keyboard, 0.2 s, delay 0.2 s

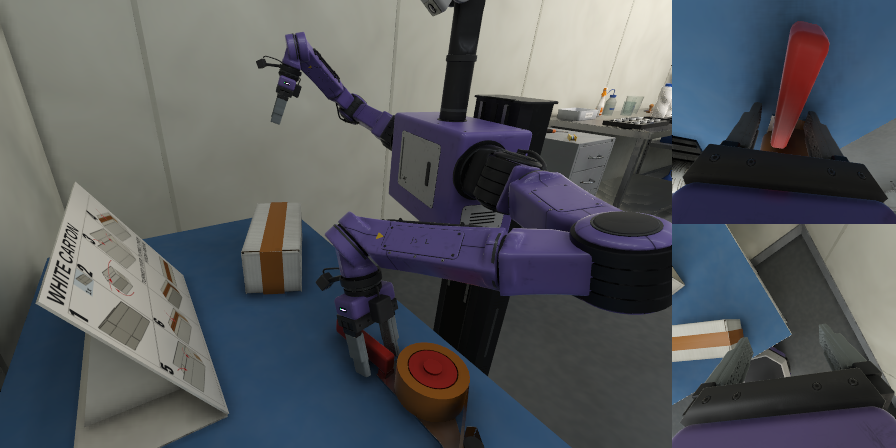R -187 150 1125, -34 94 -5, -15 0 99, 94. L 77 452 437, 22 94 -27, 78 0 63, 60. Base. Camera 473, 1 42 91, 100 -1 0

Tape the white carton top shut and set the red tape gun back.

L> r8
